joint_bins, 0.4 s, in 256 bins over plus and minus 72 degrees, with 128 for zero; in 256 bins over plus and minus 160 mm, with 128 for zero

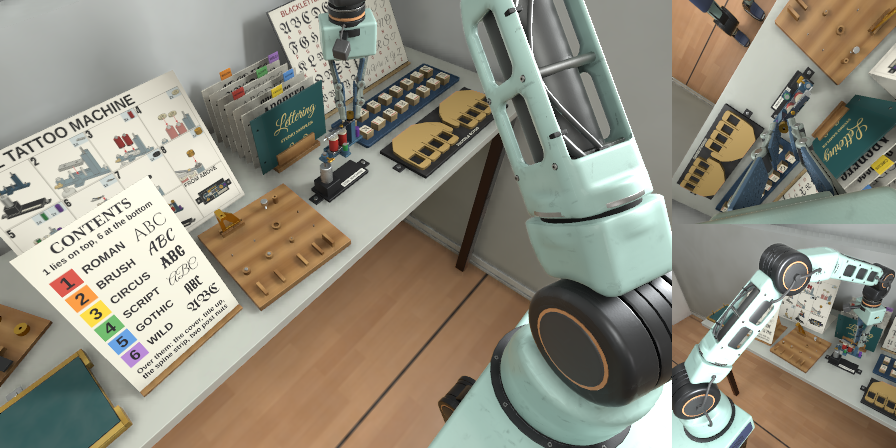R joints 23 44 -3 69 2 66 13, 586 -256 181, 1 0 -100, 63 78 0, 16. Torso joints 400. Base. Camera 78 279 682, 48 -44 -76, -72 -69 -5

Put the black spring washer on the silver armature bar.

117 129 110 128 141 129 203 0 128 128 128 128
